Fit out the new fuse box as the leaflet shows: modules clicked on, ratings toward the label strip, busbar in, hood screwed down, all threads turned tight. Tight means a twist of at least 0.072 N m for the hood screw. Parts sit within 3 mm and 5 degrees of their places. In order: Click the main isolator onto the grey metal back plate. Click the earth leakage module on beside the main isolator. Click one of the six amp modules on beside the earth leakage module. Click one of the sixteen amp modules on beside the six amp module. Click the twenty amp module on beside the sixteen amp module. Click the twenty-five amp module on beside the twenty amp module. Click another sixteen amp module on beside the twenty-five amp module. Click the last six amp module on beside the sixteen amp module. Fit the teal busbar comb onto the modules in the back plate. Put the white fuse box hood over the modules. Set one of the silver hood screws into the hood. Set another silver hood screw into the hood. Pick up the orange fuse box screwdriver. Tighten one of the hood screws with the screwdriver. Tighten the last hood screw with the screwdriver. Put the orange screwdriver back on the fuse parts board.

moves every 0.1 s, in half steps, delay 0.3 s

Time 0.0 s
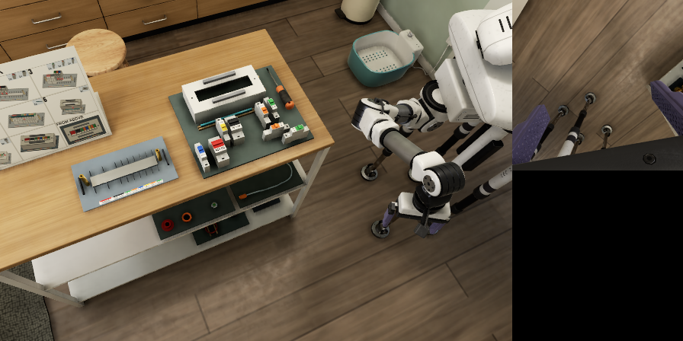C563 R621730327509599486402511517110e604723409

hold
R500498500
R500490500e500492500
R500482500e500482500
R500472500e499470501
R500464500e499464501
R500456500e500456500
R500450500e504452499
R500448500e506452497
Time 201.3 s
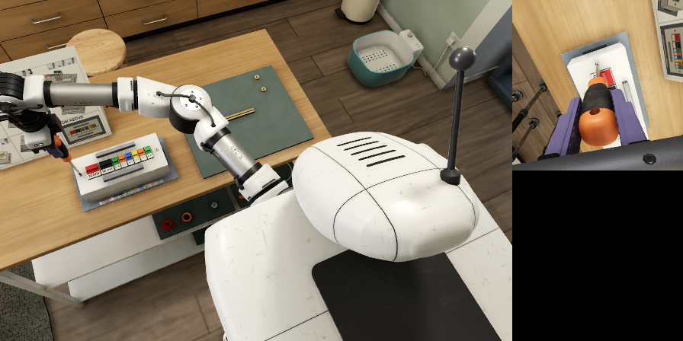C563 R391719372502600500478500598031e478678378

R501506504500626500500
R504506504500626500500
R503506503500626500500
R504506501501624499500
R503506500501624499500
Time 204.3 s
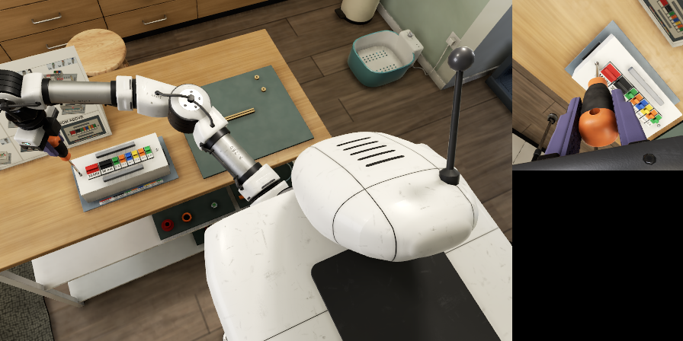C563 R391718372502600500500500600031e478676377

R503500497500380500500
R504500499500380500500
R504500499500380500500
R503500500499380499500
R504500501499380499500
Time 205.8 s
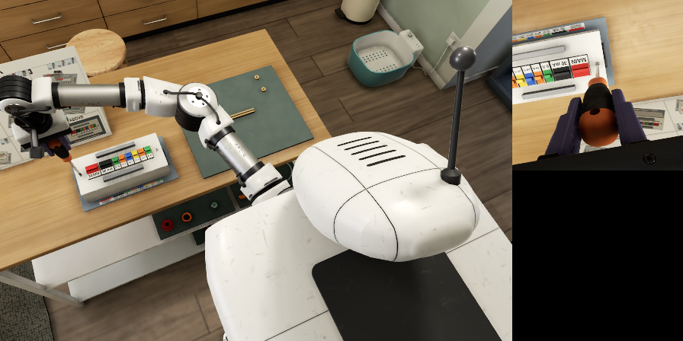C563 R392719371498600502407499464031e481680381

R496506501500624500500
R496506501500626500500
R496506504500626500500
R497506506500624500500
R499506504500624500500
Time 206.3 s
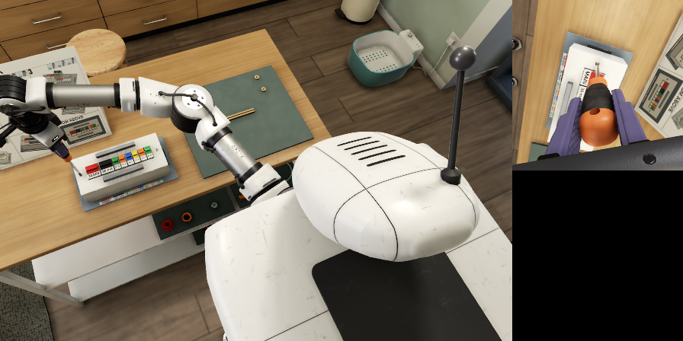C563 R391719371501600502425499566031e479678379

R499506504501626499500
R500506506501626499500
R501506504500624500500
R503506503500624500500
R503506503501626499500
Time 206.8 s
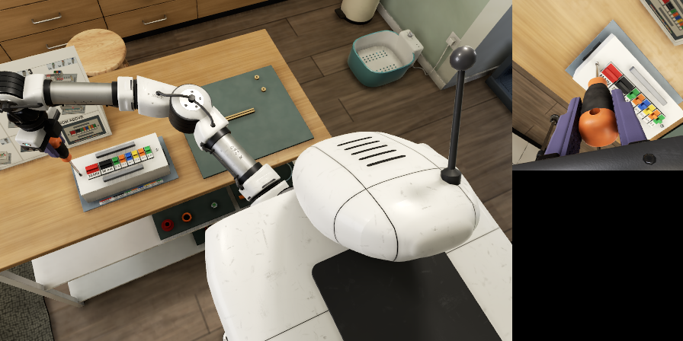C563 R391719372502600499524500597031e478677377

R503506503501626499500e510502507
R504506501500624500500
R504506501500624500500
R504506501500626500500
R503506500499626499500
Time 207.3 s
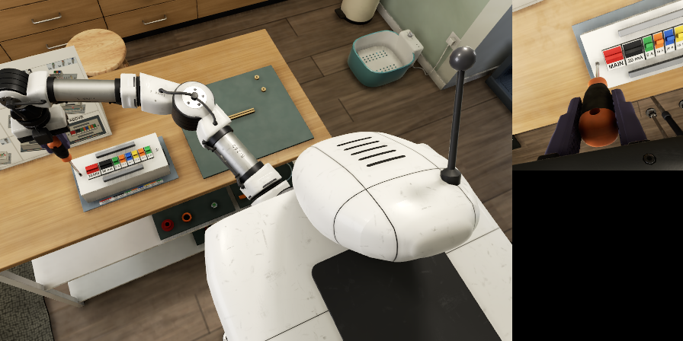C563 R391719373500600497597500523031e480676379

R501506499500616497500
R501506499501576499500
R501506499500532500500
hold
hold
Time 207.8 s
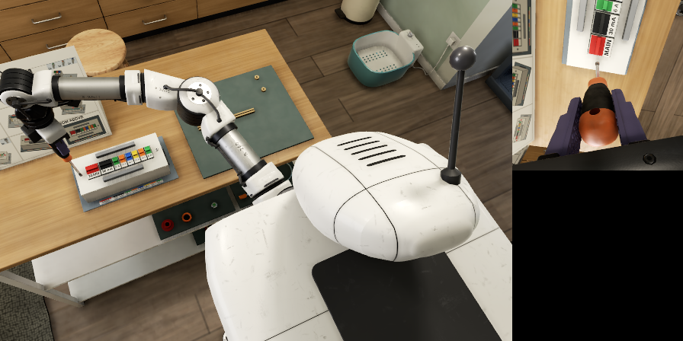C563 R392719373498600497569500428031e483674380

R499500501499492499500
R499492501499478499500
R499490501500442500500
R497490500500404500500
R496496501500384500500
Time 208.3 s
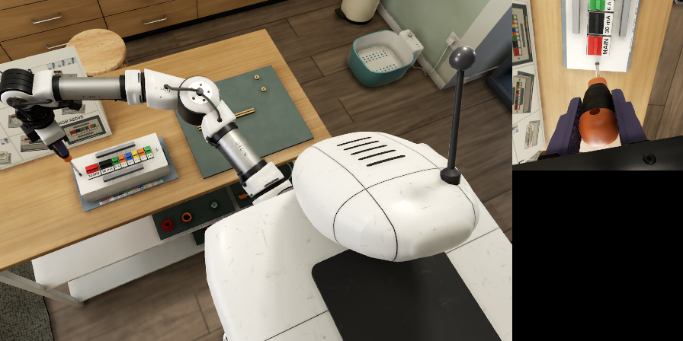C563 R392719373498600497568499426031e483673380

R496500501500380500500
R496502501501380501500
R497500497501380501500
R497498497500378500500
R497500497500378500500
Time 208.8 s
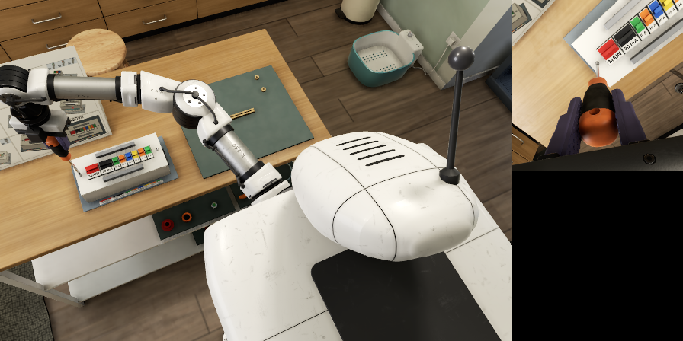C563 R391718373501600497600500506031e480675379

R497500497500380500500
R499500496500380500500
R499500496500380500500
R499502496497378500500
R500500497497378500500
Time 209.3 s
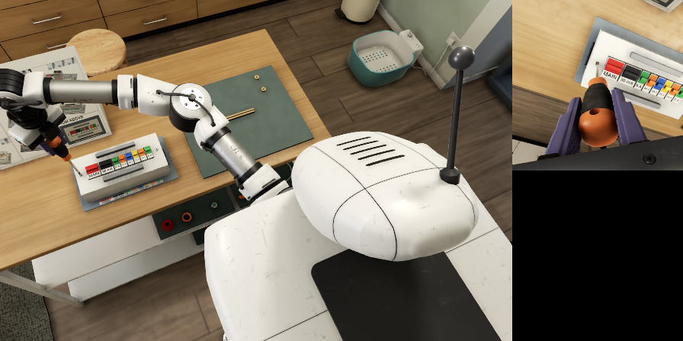C563 R391718372502600500542500591031e478676377

R503500497500380500500
R503500497501380501500
R503500497500380500500
R504500499499380499500
R504500499499378499500
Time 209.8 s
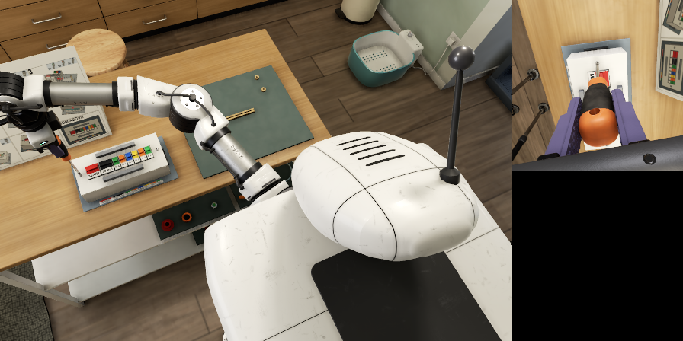C563 R391718371501600502440499580031e478677378

R503498500500378500500
R503498500500380500500e508514509
R504500501500380500500
R504504501499388499500
R503506503500426500500
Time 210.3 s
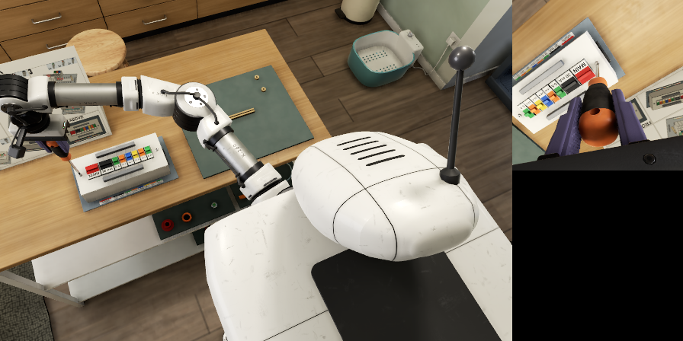C563 R392718371498600502401499484031e480678380

R500510500500478500500
R499510499500544500500
R497508497500594500500
R496506499500618500500
R496506499500624500500
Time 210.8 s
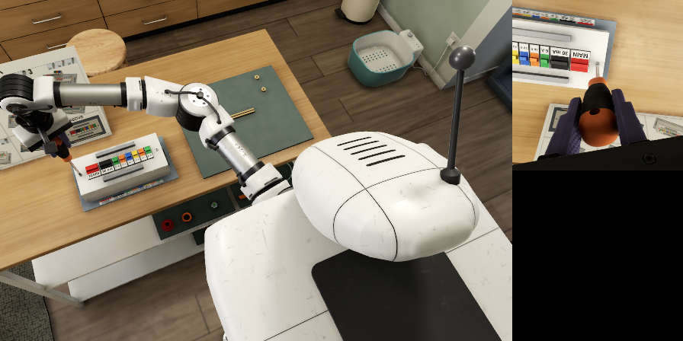C563 R392719371497600501427499432031e482681381

R496506501500624500500
R496506501500624500500
R496506501500624500500
R496506501501626499500
R497506503500626500500
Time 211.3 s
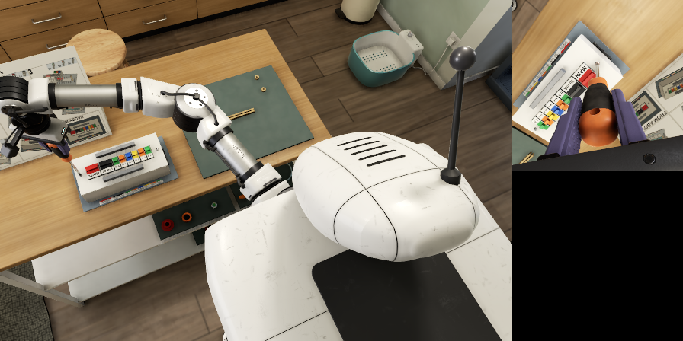C563 R392719371500600502404499527031e480679380

R499506504500624500500
R499506504500624500500
R499506504500624500500e497506500
R500506506501626499500
R501506504500626500500
